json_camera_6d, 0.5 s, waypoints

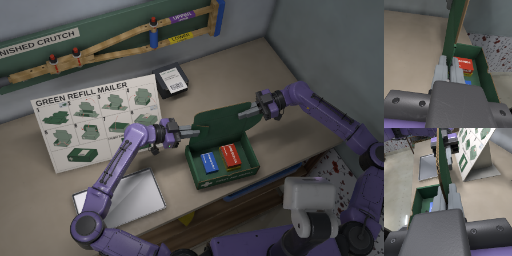R 171 -50 1322, -94 33 2, -29 -83 48, 6. L 10 12 1329, 91 -6 41, 27 83 -48, 8. Base. Camera 2110, 7 -51 -85
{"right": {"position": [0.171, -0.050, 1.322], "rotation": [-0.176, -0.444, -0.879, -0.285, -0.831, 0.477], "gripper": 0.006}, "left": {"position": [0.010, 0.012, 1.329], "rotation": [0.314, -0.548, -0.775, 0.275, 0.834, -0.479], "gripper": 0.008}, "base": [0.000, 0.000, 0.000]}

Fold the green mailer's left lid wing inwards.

{"right": {"position": [0.176, -0.051, 1.324], "rotation": [-0.179, -0.453, -0.874, -0.277, -0.829, 0.486], "gripper": 0.030}, "left": {"position": [0.010, 0.011, 1.330], "rotation": [0.314, -0.550, -0.774, 0.284, 0.832, -0.476], "gripper": 0.008}, "base": [0.000, 0.000, 0.000]}
